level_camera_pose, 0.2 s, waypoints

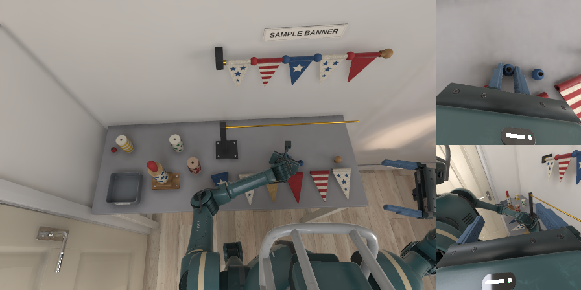R 409 613 161, -97 7 24, 24 -1 97, 110. L 249 973 384, 31 77 56, 87 0 -49, 23. Base. Camera 990, -5 91 42, 100 5 0
R602653290403507524524499597110 L562743346531577556587500451023 B500500500

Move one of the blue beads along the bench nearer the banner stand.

L562743346531577556587500451052
